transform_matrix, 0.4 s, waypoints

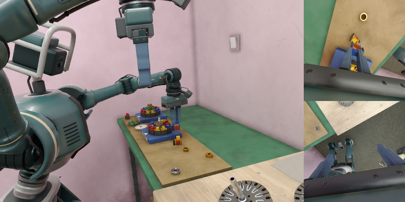R 385 -298 411, 0 0 -100, 0 -100 0, 110. L 498 228 127, 0 0 -100, -90 -44 0, 14. Base. Camera 389 -768 465, 1 97 -23, 99 -3 -10
right matrix: 1.000 0.000 0.000 0.385 0.000 -1.000 0.001 -0.298 0.000 -0.001 -1.000 0.411; gripper: 0.110
left matrix: 0.442 -0.897 -0.004 0.498 -0.897 -0.442 -0.001 0.228 -0.001 0.004 -1.000 0.127; gripper: 0.014
base: 0.000 0.000 0.000

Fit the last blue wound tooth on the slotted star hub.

right matrix: 1.000 0.000 0.000 0.385 0.000 -1.000 0.001 -0.298 0.000 -0.001 -1.000 0.410
left matrix: -0.040 -0.999 -0.003 0.486 -0.999 0.040 -0.002 0.311 0.002 0.003 -1.000 0.141; gripper: 0.000
